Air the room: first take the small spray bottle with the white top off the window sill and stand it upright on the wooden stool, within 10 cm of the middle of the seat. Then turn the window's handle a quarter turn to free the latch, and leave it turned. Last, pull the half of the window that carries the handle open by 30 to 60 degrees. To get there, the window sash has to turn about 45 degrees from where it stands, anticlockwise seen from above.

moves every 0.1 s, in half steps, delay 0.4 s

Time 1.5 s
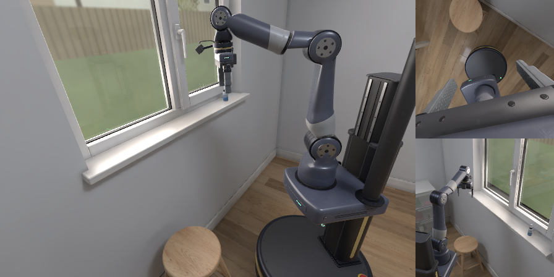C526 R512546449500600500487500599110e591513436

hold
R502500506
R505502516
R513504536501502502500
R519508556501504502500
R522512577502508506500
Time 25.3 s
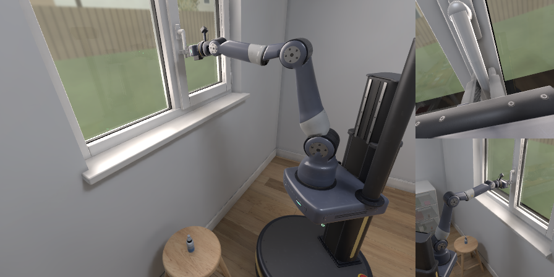C526 R463516538421508561561500579017e579519453

R541482552530504479500
R539478550531502478500
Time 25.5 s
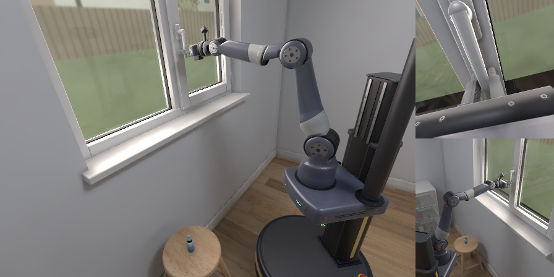C526 R463516538420509560560495580018e579519453

R537472547532502480500
R536468546532504480500
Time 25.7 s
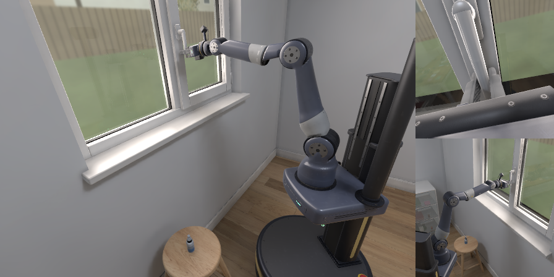C526 R466516541421509561559483579017e579519454

R534464544532504480500
R534462540532504480500
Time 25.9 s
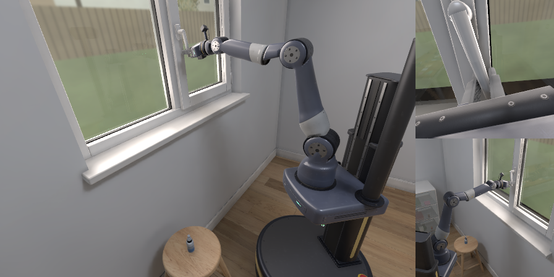C526 R467515543422509562558473577017e580519455

R531458537532504480500
R531454534534504481500
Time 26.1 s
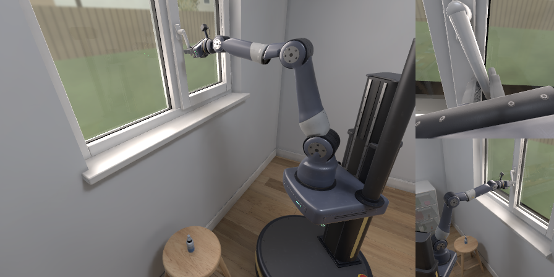C526 R469514546422509562554460574017e580519456

R530450532534502481500
R529448531534502481500
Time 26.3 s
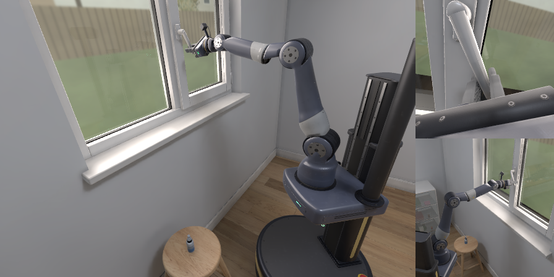C526 R471512549423509563550446568017e580519456

R527444528534502481500
R524442524535502483500
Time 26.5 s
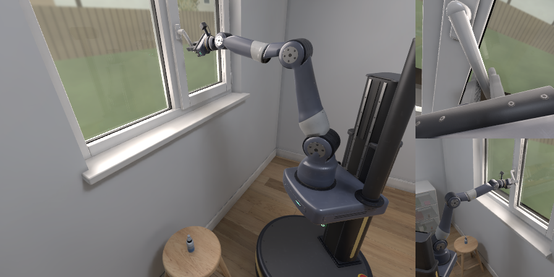C526 R473510551424509564544435562017e580519457

R522440521535502483500
R519438518535502483500
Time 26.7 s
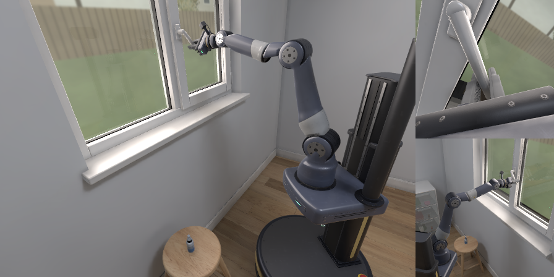C526 R474508553424508565538425554017e580520458

R518436516535502483500
R514434512536502482500
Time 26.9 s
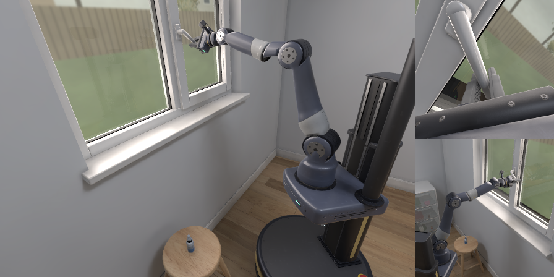C526 R475505554425508565530416545017e580520459

R512434509536502485500
R509436505533500487500
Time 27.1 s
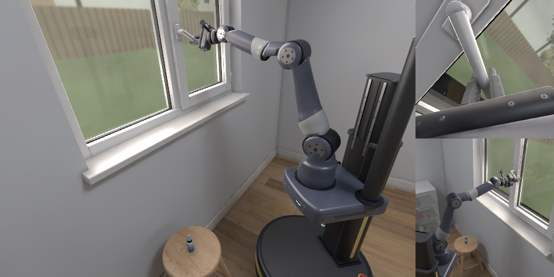C526 R476502556425507566523409535017e579520460

R510440503529500488500
R508448501521500494500
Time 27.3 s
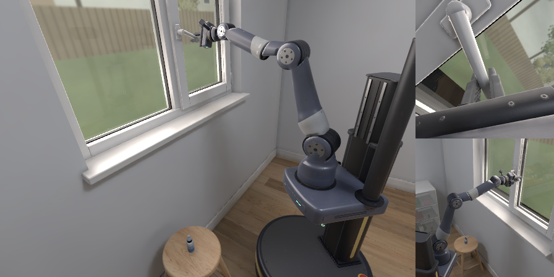C526 R477498557426506567512403521017e579521461

R507454499514500499500
R507458499510500503500
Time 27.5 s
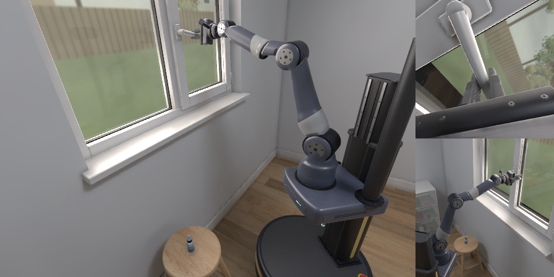C526 R477496557426505567506401514017e578521461

hold
hold
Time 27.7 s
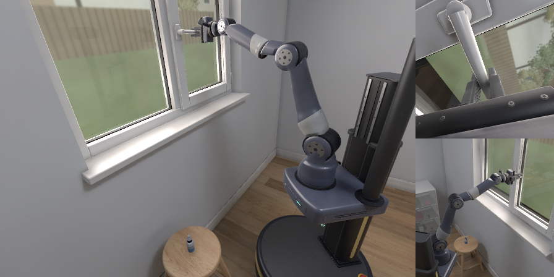C526 R477493557426504567499400505017e577522462

R508464497
R512468496508498507500
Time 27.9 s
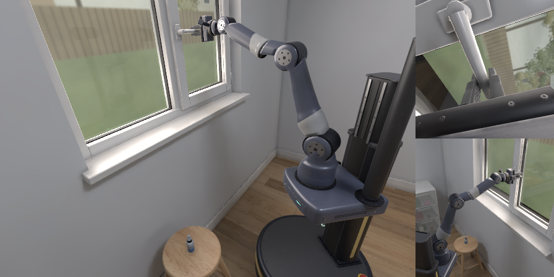C526 R477493557426504567498400503017e577522462

R515480493506496505500
R521490488505494504500
R535494480505492504500
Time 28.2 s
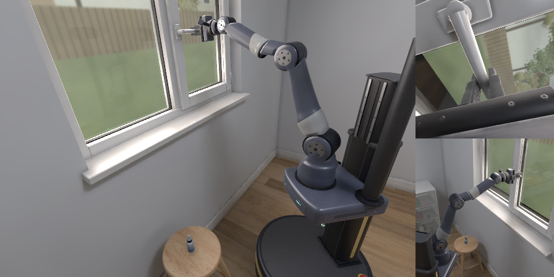C526 R477493557426504567498400503017e577522462

R544498476504488502500
R553500471503484500500
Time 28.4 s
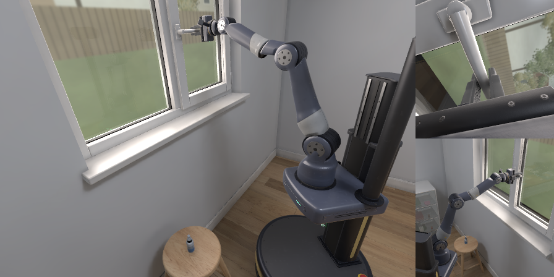C526 R478493557425502566499400502017e578521461

R562500469500482500500
R573502466499480498500
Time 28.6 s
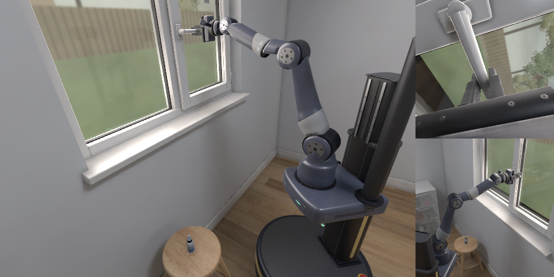C526 R481493555423501564500400501017e582519459

R580502466500478497500
R584502468500476497500
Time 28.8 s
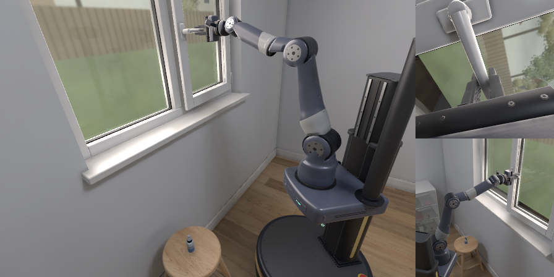C526 R486492552419500559501400500017e587517456

R583502470502476499500
R584502475502476499500
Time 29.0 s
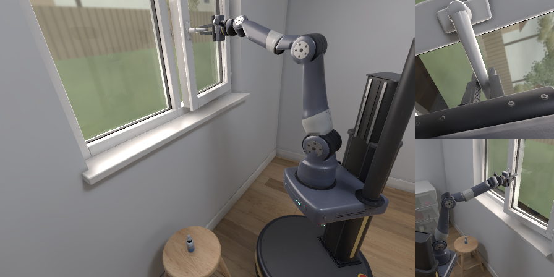C526 R493492548415500552501400500017e592515452

R587502478500474497500
R585502482500474497500
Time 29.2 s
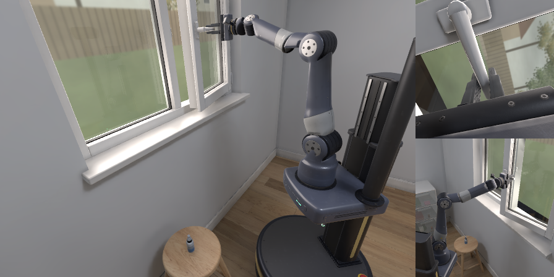C526 R505492544409500542501400500017e597514448

R583502486502474499500
R584502490502474499500
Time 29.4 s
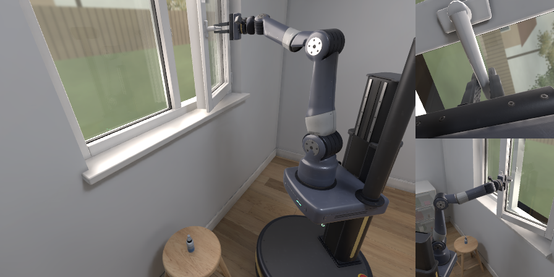C526 R515492541406499533501400500017e601513446

R583502493502476499500
R573502496500478497500
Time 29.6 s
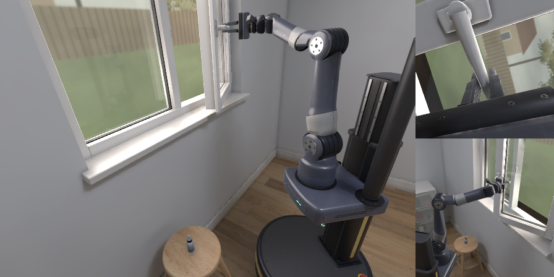C526 R524492540403499523501400501017e602513446

R564502498500480497500
R550502499502484499500
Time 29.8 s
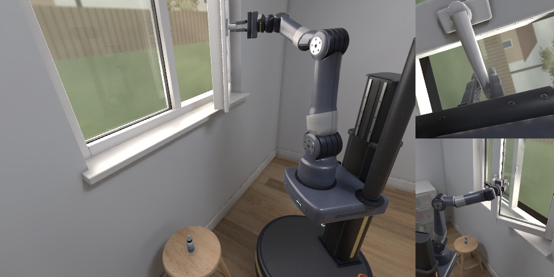C526 R531492539401499516501400500017e603513448

R537502499502488499500
R524502499502492499500
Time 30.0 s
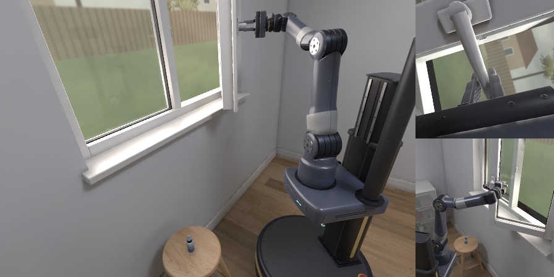C526 R540492539400499508501400501017e605514453

R515502496
R506502495502498499500
